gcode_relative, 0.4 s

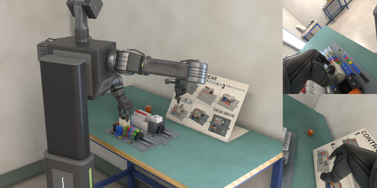R 432 -324 150, 0 0 -100, 91 43 0, 29, tips 12 11 104, 12 68 105, 5 37 62, -9 34 56, -18 33 50. L 242 -107 78, -1 1 -100, 39 92 0, 22, tips 12 -16 105, 12 -62 106, 5 -37 53, -9 -36 47, -18 -35 43. Base. Camera -1542 -1046 973, 85 40 -35, 42 -91 -1

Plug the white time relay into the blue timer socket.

T1 G91 G1 X11.3 Y92.1 Z-0.3 A-3.3 B-1.4 C-5.1 S37.3
T2 G91 G1 X8.8 Y19.2 Z43.1 A0.2 B-0.4 C3.6 S26.6
T2 M100 (thumb) -0.1 5.9 0.3
T2 M100 (index) 0.0 -4.5 -0.4
